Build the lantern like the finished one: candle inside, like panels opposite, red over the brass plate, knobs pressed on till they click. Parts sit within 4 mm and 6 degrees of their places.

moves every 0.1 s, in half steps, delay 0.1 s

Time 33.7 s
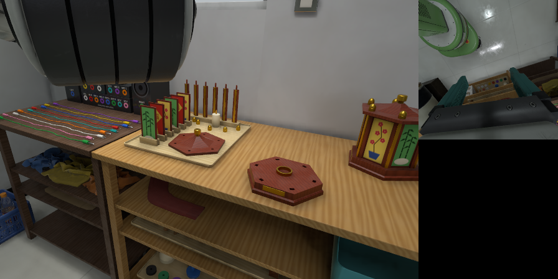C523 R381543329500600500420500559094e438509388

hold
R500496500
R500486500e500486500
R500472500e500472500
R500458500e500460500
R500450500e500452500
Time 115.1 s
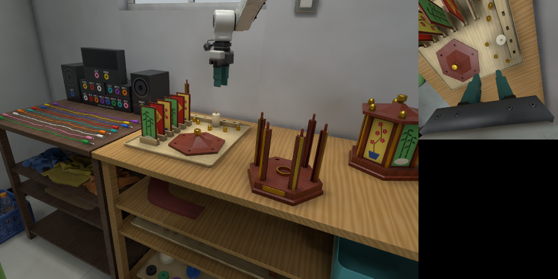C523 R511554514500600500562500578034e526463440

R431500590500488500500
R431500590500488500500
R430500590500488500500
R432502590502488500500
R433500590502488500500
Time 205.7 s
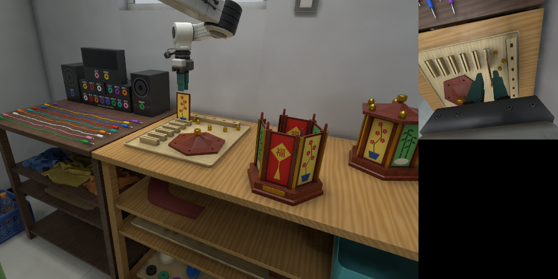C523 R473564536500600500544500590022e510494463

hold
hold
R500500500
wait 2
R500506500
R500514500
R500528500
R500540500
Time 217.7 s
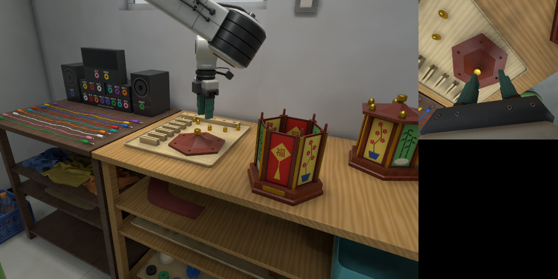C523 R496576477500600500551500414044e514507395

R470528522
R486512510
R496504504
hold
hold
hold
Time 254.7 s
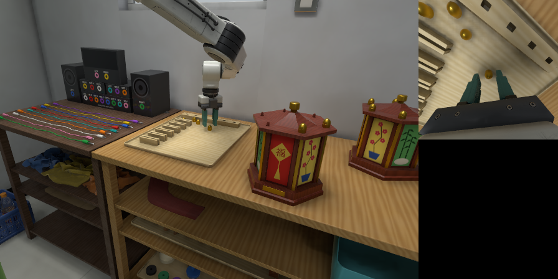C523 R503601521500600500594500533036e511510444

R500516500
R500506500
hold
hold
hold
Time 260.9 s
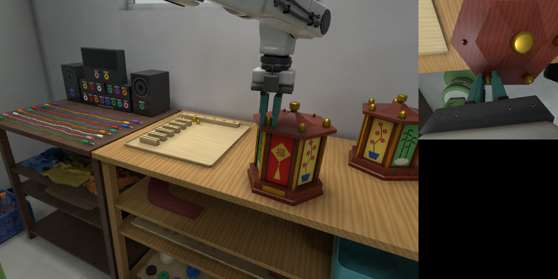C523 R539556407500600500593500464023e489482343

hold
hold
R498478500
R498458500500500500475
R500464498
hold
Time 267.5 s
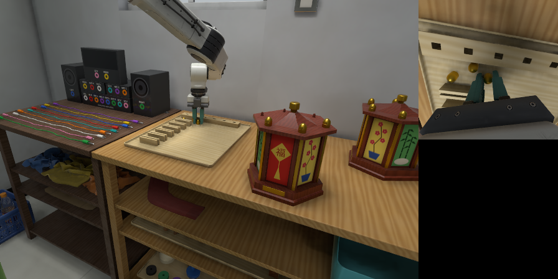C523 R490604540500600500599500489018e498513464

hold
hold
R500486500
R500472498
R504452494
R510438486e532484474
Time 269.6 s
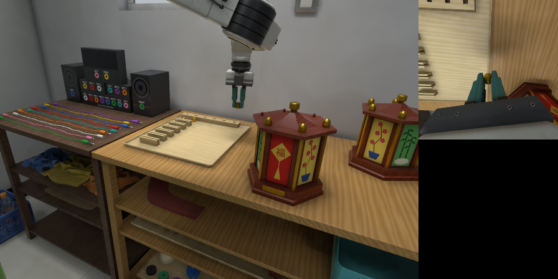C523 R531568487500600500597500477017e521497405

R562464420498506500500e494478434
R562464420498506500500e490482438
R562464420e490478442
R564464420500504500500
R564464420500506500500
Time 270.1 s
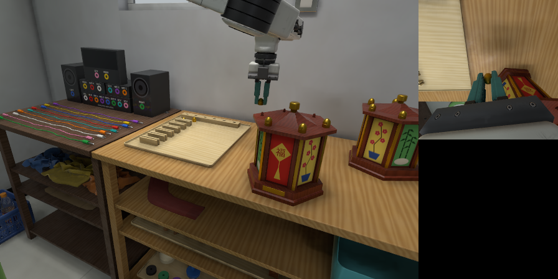C523 R547558465500600500596500473017e519490388

R562464420500506500500
R562464420500506500500
R562464420500506500500
R562464420498506500500
R560468424498506500500
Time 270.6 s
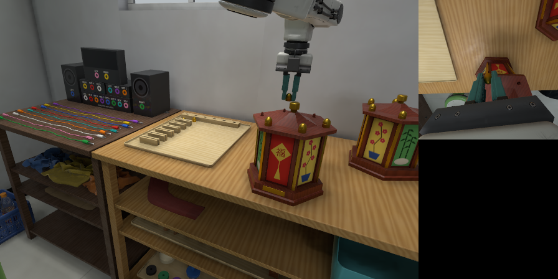C523 R563549444500600500595500468017e516483376

R556474432500504500500
R542492448
R524510468500502498500
R510518486
R504516496
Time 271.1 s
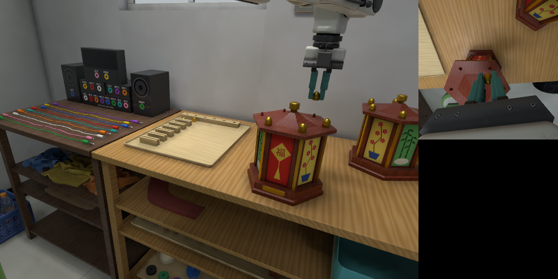C523 R575545428500600500593500464017e515479372

hold
hold
R498500500
hold
hold
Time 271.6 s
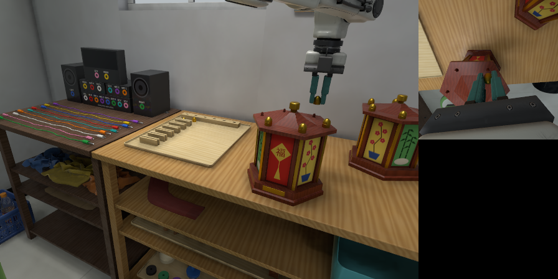C523 R576547427501600500593499464017e515480372

hold
R500504500
R500510500
R500518502
R498524502
R498526502
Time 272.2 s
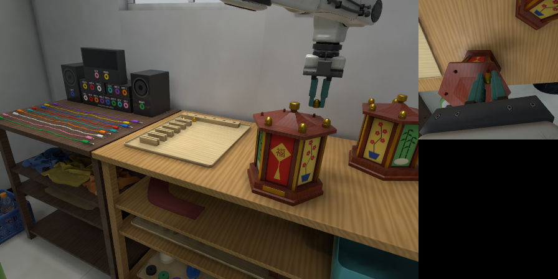C523 R576550428500600500593500464017e515482372

R498524500
R500522500
R500518500
R500514500
R500508500
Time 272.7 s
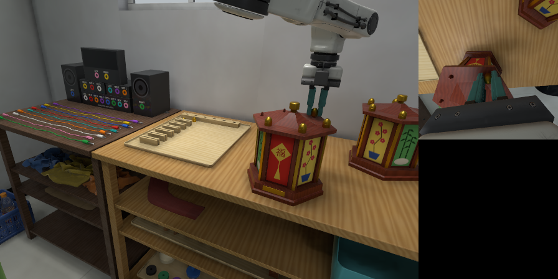C523 R576556428500600500593500464017e514485373

hold
hold
R498502500500500502510
R498500500500500502508
R500500500500500500500
hold
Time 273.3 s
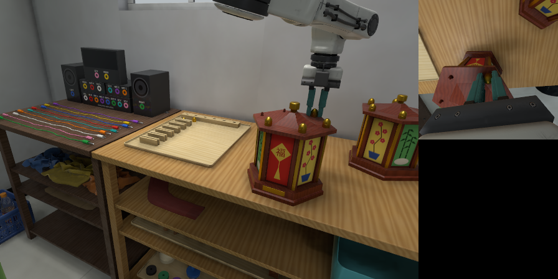C523 R576556428500600500593500464023e515485374

hold
hold
hold
hold
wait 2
R498478498
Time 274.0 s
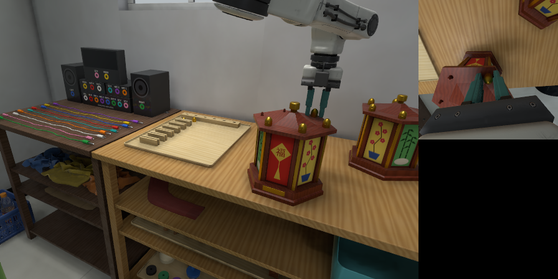C523 R576556428500600500593500464025e514485374

R498460498500500500475e500486492
R500464498
R500486500
hold
R500504500
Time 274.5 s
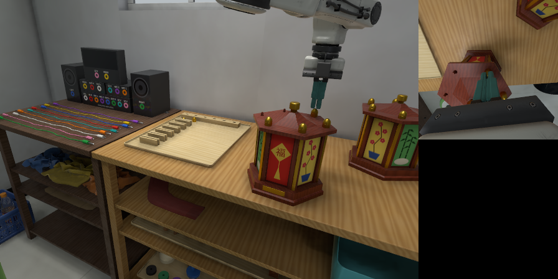C523 R576550427500600500593500464000e514483372

R500512500
R500520500
R500526500
R498534500
R496536498
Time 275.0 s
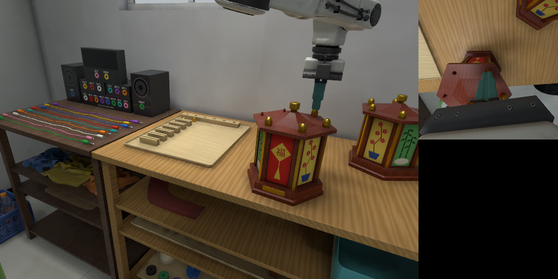C523 R576552428501600500593499464000e515483373

hold
R496534498
hold
R496532498
R496522498
R496506498
R496478500
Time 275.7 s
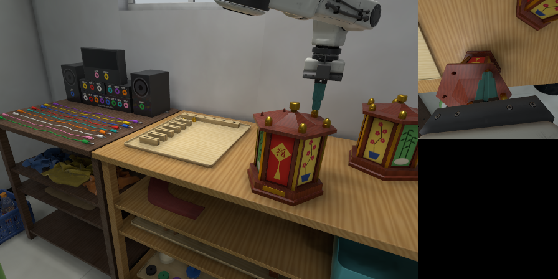C523 R576552428501600500593499464000e515483373

R494448504500500500536
R484442518
R472464534
R456498556500502502500
R444520572
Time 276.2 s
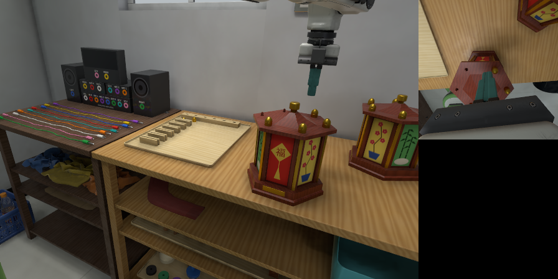C523 R572542433501600500593499464001e515479372

R436534580e508530530
R436536580500502500500e508534534
R436536580
R436534580500502500500
R436534582
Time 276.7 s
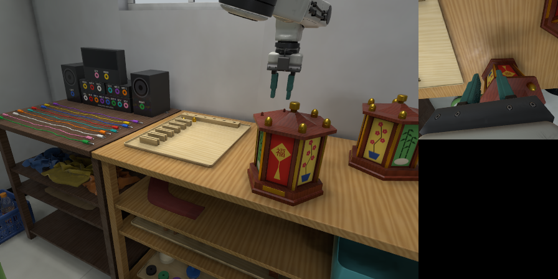C523 R555551454500600500593500462036e517485379

R436536582500502500500
R436536580
R436534580
R436534582500502500500e504534564
R436534580
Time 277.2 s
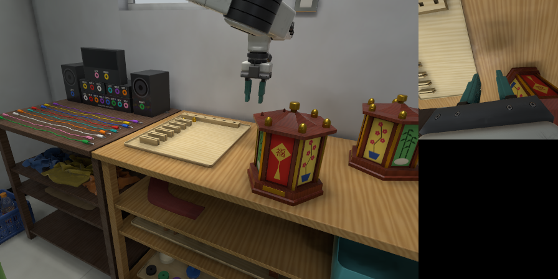C523 R539560476500600500592499461036e521491394

R436536580
R436534580502502500500
R436534580
R436534580
R436536580500502500500
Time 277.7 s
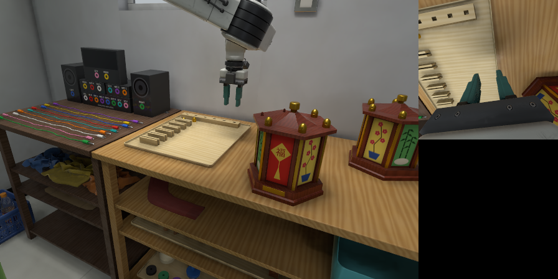C523 R522570497500600500591500459036e521499413

R436536580
R436534582
R436534582e470526586
R436534580500502500500
R436534580
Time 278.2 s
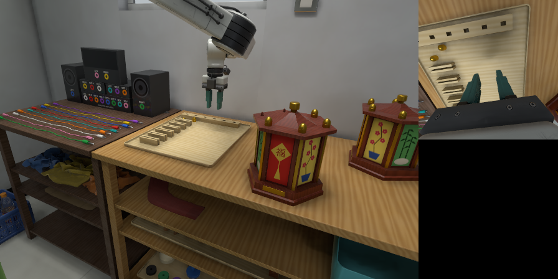C523 R505579519500600500591500458036e516505436

R436534580502502500500
R436534580
R438532576
R444530572502502498500
R458522554
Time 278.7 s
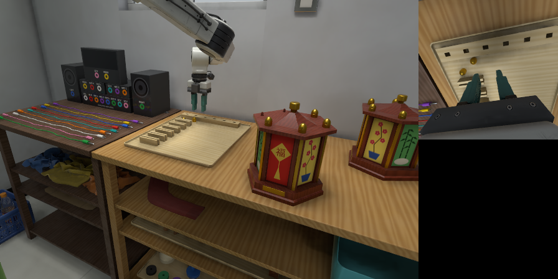C523 R489589540500600500590500457036e504508460

R472514536
R488506516500500500500
hold
hold
hold
hold
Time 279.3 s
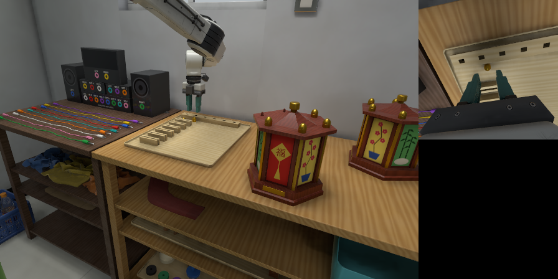C523 R484591547500600500590500456036e497509469

R500510500
R500524500
R498542500
R498552500
R500546500
R500532498500500500474
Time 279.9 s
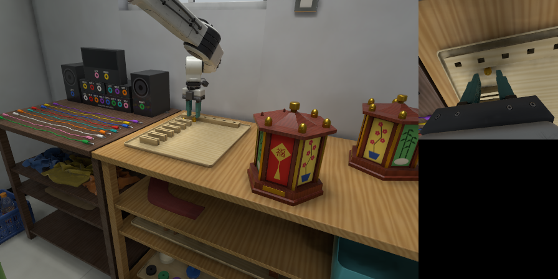C523 R484599547500600500590500456036e494512470

R500516498
R500506500
hold
hold
hold
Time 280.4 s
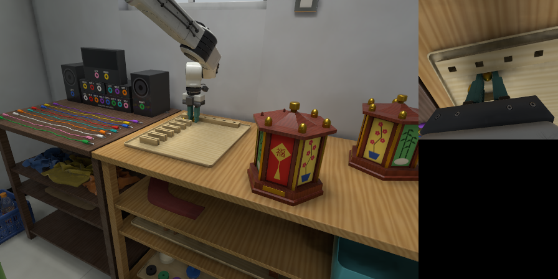C523 R484604547500600500590500456018e492513471

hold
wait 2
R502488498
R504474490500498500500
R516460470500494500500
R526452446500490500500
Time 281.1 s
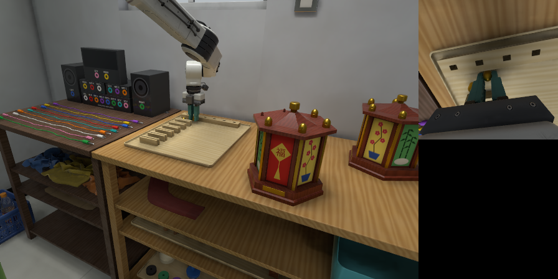C523 R484601546500600500590500457018e494512470

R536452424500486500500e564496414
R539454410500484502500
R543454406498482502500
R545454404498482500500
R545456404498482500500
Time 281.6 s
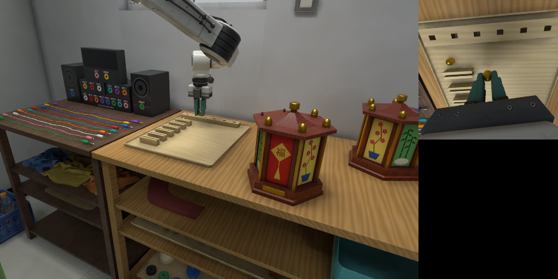C523 R493589527500600501595500469018e509510448

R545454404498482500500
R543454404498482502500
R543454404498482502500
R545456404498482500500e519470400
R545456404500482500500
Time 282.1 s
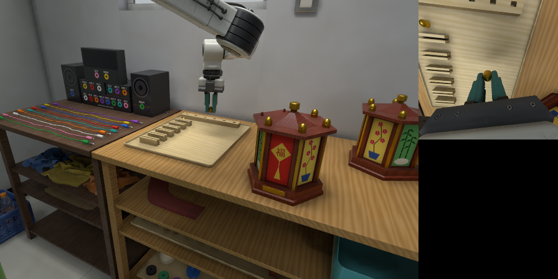C523 R505577501500600500599500484018e519503421

R543454404500482500500
R545454406498484500500
R543454406498484502500
R543456406498482502500
R543454406500482500500
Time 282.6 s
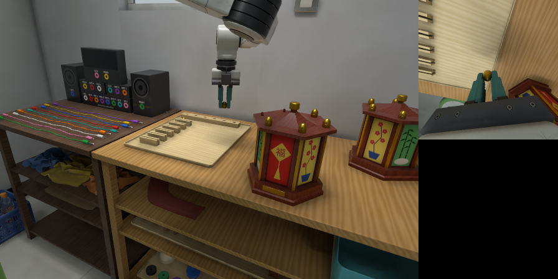C523 R516565476500600500600500500018e521492395

R545454406500482500500e475460408
R545454406500482500500
R545456406500482500500
R543456406498482500500
R543456406498484500500
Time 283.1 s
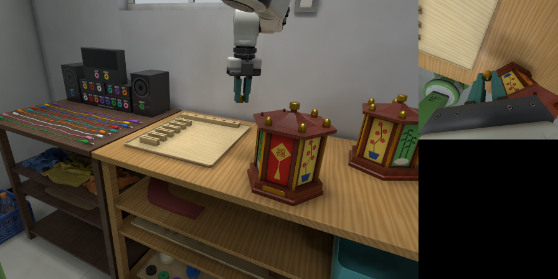C523 R528553451500600501599499517018e514480370

R542458410500484500500
R540466418500484500500
R530484438500488500500
R520504460500492500500
R510514480
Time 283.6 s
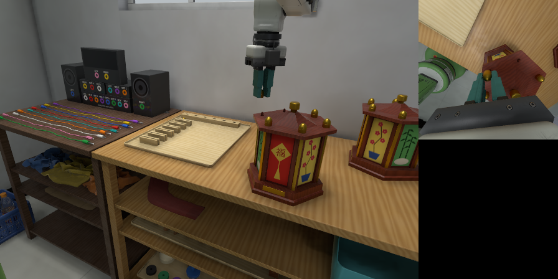C523 R538544429500600501595500531018e504471355

R502516494
R500510500
hold
R500500500
hold
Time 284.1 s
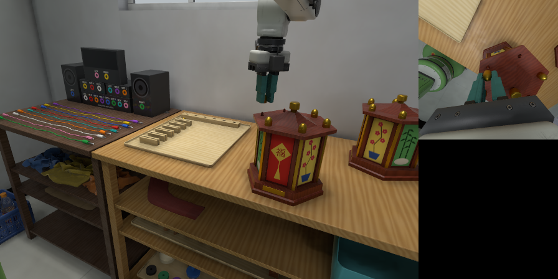C523 R539547426500600501595500532018e503472354

hold
R500504500e500508502
R500510500e498514500
R500520502
R502524502
R502526502
R500524500
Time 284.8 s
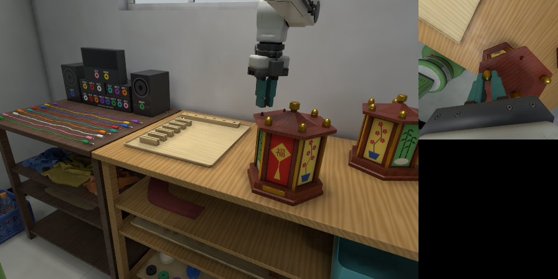C523 R539551427500600501595500532018e503475354

R500522500
R500518500
R500514500
R500508500
hold
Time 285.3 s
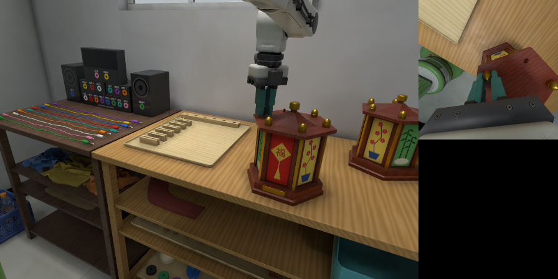C523 R540556427500600501595500532018e503478355

hold
R500502498498500500510
R500502498498500500507
hold
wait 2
R500498500
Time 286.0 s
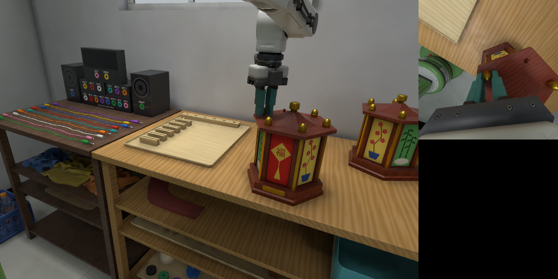C523 R540557427500600500595500532024e503478355

hold
hold
hold
R496478506
R496460512500500500475
R496466510
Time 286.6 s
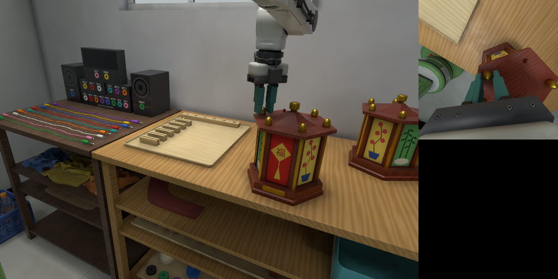C523 R539554427500600500595500532025e503477355

R498484504
R500496500
R500502500
R500514500
R500522500
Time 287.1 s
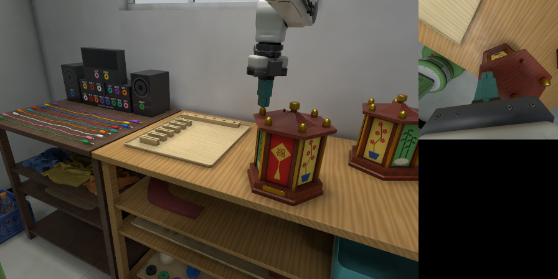C523 R539551428500600500595500532000e504474356

R500524500
R498532498
R498534498
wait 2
R498520498
R498504498
R498476500e498492496
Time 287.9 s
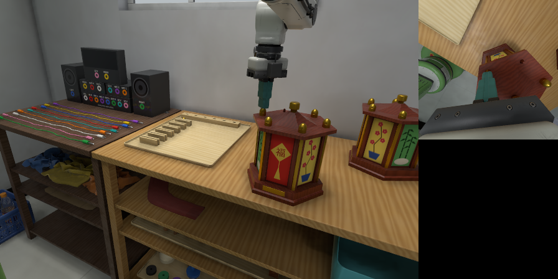C523 R539552429501600500595499532000e504475356

R494446506500502500536
R484446524500504500500
R472472546500508500500
R462504570500512500500
R452526584500514500500
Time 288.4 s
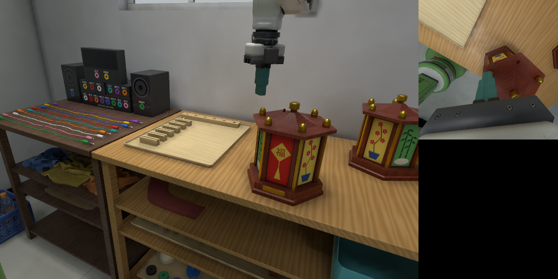C523 R536543433500600500596500529000e506471358

R447540592500514500500
R445542594500516500500e538548576
R445540594502516500500e534548580
R445540592502516500500e530546586
R447540592500516500500
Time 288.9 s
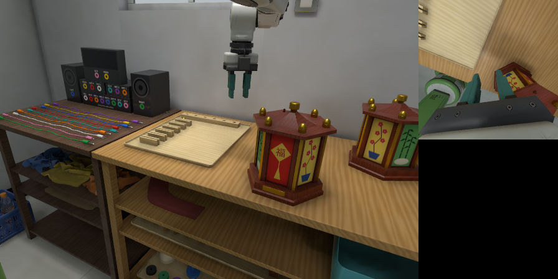C523 R523552457500600500599500516036e517480376

R447542592500516500500
R447542592500516500500
R445540592502516500500
R447540594502516500500
R445540594500514500500e493546602
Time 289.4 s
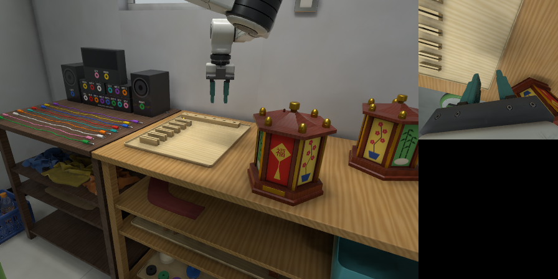C523 R507564485500600500600500499036e523494407

R445540592500514500500e485546602
R447540592502516500500
R447540592502516500500
R447540594500516500500
R447540594500516500500
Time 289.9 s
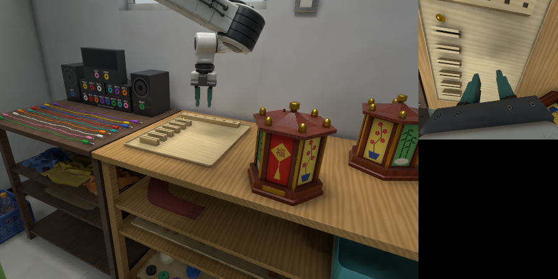C523 R495574507500600500599500487036e519502429

R447540592502516498500
R447538592502516498500
R447538592502514500500
R448538590502514500500
R452536582502514500500
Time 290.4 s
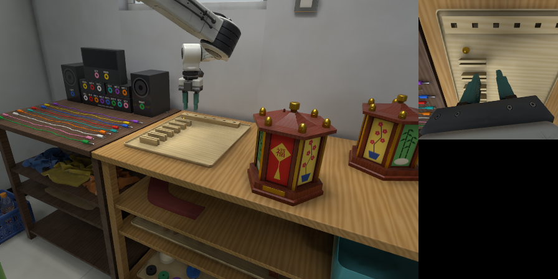C523 R480585532500600499596500473036e507508456

R464526564502512500500
R478516542
R490506520502502500500
hold
hold
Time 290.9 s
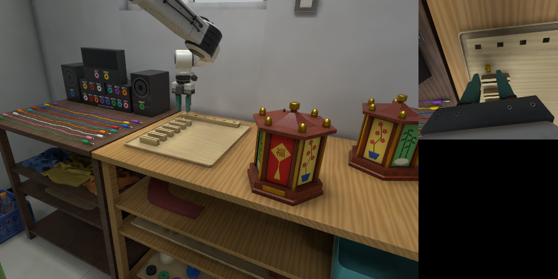C523 R472591546500600500594500465036e495510470

hold
hold
R500510500
R500524500
R500542500
R502552502
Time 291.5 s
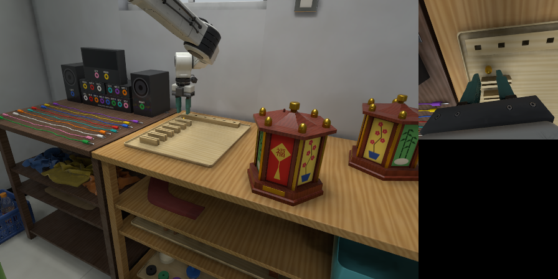C523 R472595546500600500594500465036e495511470

R500546500
R500532500500500498474
R500516500
R500506500
hold
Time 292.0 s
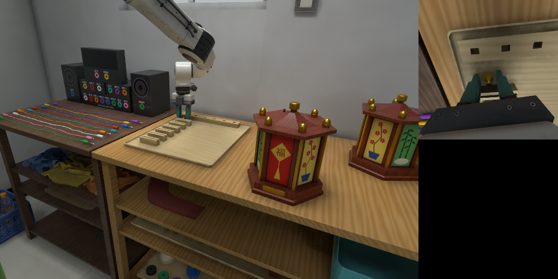C523 R472604546501600500594499465032e490514472

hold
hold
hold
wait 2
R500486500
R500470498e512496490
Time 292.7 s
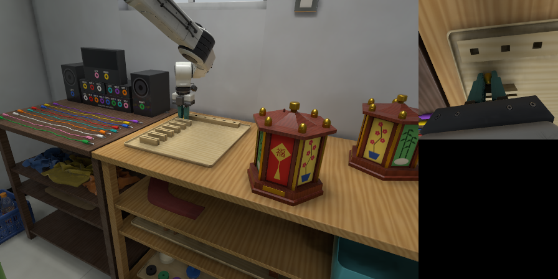C523 R472604546501600500594499465017e490514472

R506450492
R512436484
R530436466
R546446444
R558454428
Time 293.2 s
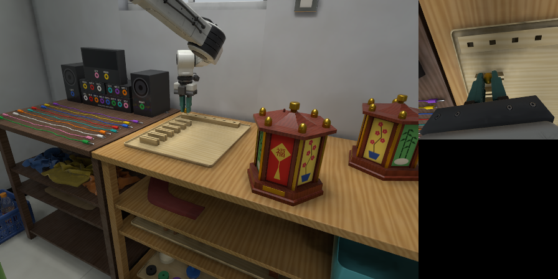C523 R477590541501600500594499465018e498511466

R564458420
R566462418
R568462416498502502500
R568462416
R568462416e533484406
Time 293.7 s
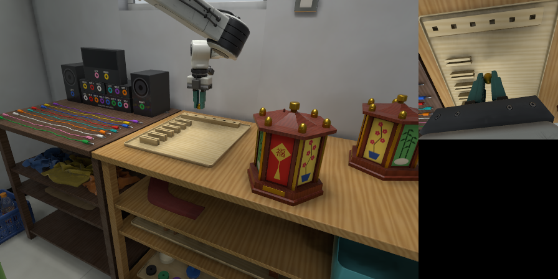C523 R493579520500600500593500464017e513507443

R566462418
R566462418
R568460418
R568462418500500500500
R568462418
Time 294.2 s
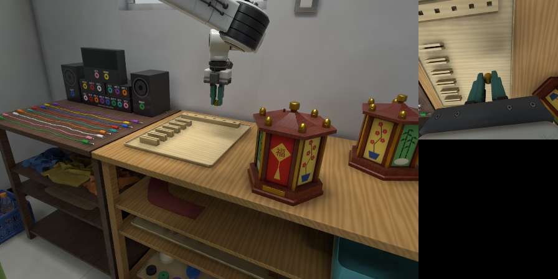C523 R511569498500600500593500464017e520500419

R568462416e502476412
R566460418
R566462418
R568462418
R568462416
